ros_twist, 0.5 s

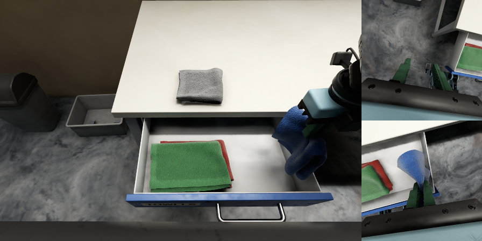R 407 -296 870, -1 -12 -99, 1 -99 12, 9. L 372 339 989, 17 0 -99, -1 -100 0, 49. Base. Head 0 56. Camera 214 0 1201, 56 0 -83, 0 -100 0

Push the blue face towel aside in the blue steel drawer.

right_twist: {linear: {x: 0.004, y: -0.119, z: 0.060}, angular: {x: -0.11, y: -0.01, z: 0.00}}
right_gripper: {position: 0.005}
left_twist: {linear: {x: 0.000, y: 0.000, z: 0.000}, angular: {x: 0.00, y: 0.00, z: 0.00}}
left_gripper: {position: 0.049}
cmd_vel: {linear: {x: 0.000, y: 0.000}, angular: {z: 0.000}}
head: {pan: 0.00, tilt: 0.00}
